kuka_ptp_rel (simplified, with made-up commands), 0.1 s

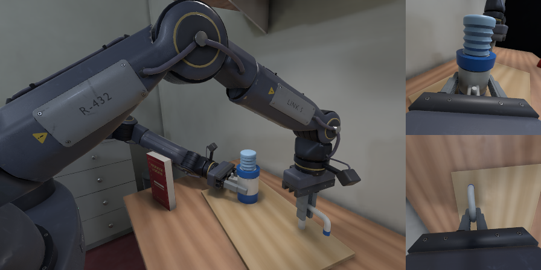R joints 3 60 -24 56 1 61 93, 617 -348 58, 0 0 -100, -95 31 0, 11. L joints 14 95 47 65 44 24 42, 616 -173 59, 30 -94 -13, -95 -30 0, 64. Torso joints 480. Base. Camera 195 -509 387, 58 77 -29, 79 -61 -5

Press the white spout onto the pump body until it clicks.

R: PTP_REL {A1 0.04, A2 -0.07, A3 0.18, A4 -0.02, A5 -0.22, A6 0.07, A7 -0.88}
R: GRIP(0.0)
L: GRIP(53.8)
